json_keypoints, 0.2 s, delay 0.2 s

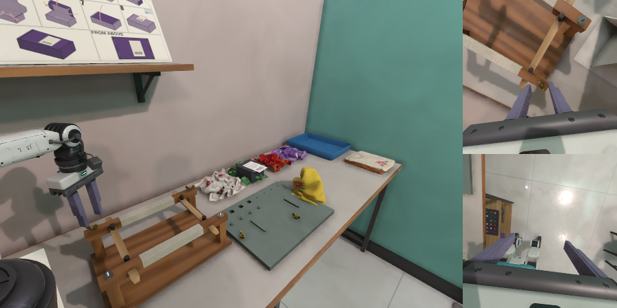R 416 -145 416, 0 0 -100, 0 -100 0, 128. L 152 732 182, 0 0 -100, -79 -61 0, 44. Base. Head 49 24. Camera 131 69 618, 60 69 -41, 75 -66 0
{"right": {"points": [415.7, -145.1, 535.9, 415.8, -71.2, 415.8, 415.7, -219.2, 416.0]}, "left": {"points": [151.9, 732.0, 302.3, 127.0, 712.7, 182.1, 177.9, 751.8, 182.4]}, "base": [0.0, 0.0, 0.000], "head": [0.849, 0.421]}

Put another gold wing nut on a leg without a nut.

{"right": {"points": [416.0, -145.2, 535.6, 416.0, -71.3, 415.5, 416.0, -219.3, 415.6]}, "left": {"points": [248.4, 693.6, 325.3, 237.8, 671.4, 205.2, 259.5, 716.6, 205.4]}}
